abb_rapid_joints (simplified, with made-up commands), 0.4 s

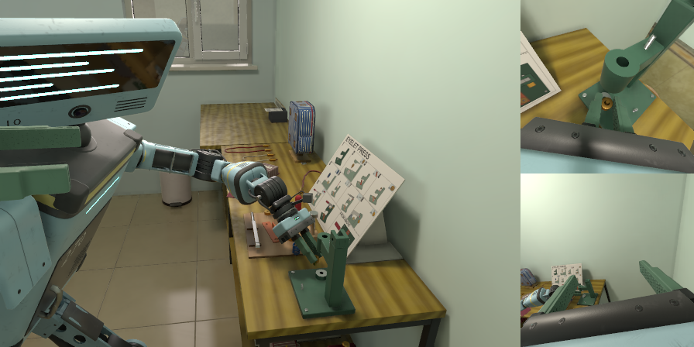R joints 29 78 78 129 -77 74 21, 332 -392 1317, 93 37 -7, 37 -93 2, 110. L joints 92 38 -68 95 -122 47 16, 652 102 852, 57 -51 -65, -65 -76 2, 19. Torso joints 363. Base. Camera 512 -693 1431, -1 92 -40, 100 1 1
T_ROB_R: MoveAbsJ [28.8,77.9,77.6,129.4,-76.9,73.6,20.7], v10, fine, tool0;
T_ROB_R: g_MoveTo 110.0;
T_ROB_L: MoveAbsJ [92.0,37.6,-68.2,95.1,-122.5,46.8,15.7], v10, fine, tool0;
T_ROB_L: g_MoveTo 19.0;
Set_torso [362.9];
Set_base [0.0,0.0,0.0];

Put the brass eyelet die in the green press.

T_ROB_R: MoveAbsJ [28.9,77.9,77.6,129.4,-76.8,73.7,20.8], v10, fine, tool0;
T_ROB_L: MoveAbsJ [92.6,34.3,-68.8,90.2,-122.0,45.8,12.8], v60, fine, tool0;
T_ROB_L: g_MoveTo 0.0;
